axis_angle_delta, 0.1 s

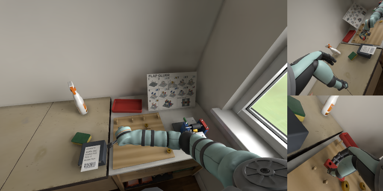R 484 -56 746, 0 0 -100, 100 -8 0, 15, tips 12 25 105, 18 52 105, 4 53 105. L 358 381 1119, 0 0 -100, -87 50 0, 64, tips 13 -1 104, 17 -78 106, 3 -77 105. Base. Head -22 36. Camera 128 -31 1399, 69 -30 -66, -37 -93 4

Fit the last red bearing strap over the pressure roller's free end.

right position: -1.0 -2.9 3.1; rotation: -0.01 0.01 1.00 6.0; gripper: 0.0; thumb: 0.2 1.7 -0.6; index: -0.1 -1.1 -0.4; middle: 0.0 -0.6 -0.2
left position: 0.0 0.0 0.0; rotation: 0.81 -0.58 0.04 0.1; thumb: 0.0 0.0 0.0; middle: 0.0 0.0 0.0
base: 0.0 0.0 0.0
head: 0.2 0.1
